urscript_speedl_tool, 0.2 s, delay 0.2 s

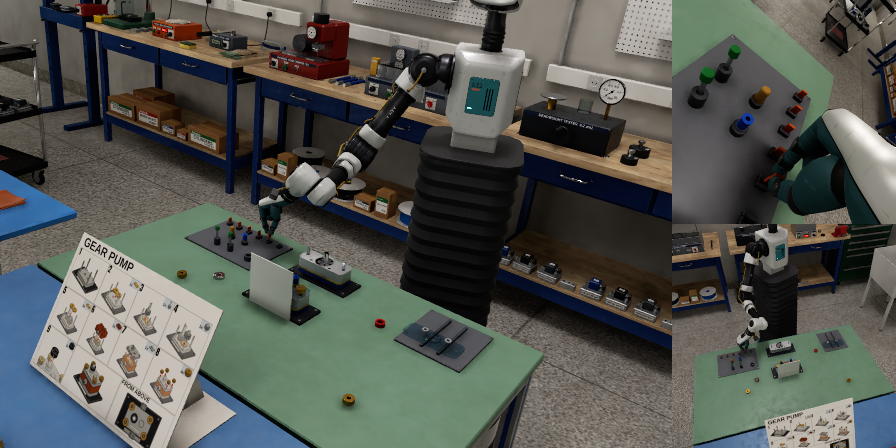R -123 854 1735, 0 100 0, -80 0 60, 0, tips 15 39 124, 17 53 126, 7 43 65, -9 41 57, -22 41 52. Base. Camera 905, 4 43 90, 100 -9 0

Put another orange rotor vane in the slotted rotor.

speedl(in_tool([0.115, -0.171, -0.092, -0.04, 0.05, -0.29]), a=5)
rq_move(255)
set_thumb([0.000, 0.000, 0.000])
set_index([0.000, 0.000, 0.000])
set_middle([0.000, 0.000, 0.000])
set_ring([0.000, 0.000, 0.000])
set_little([0.000, 0.000, 0.000])
set_base([0.000, 0.000, 0.00])
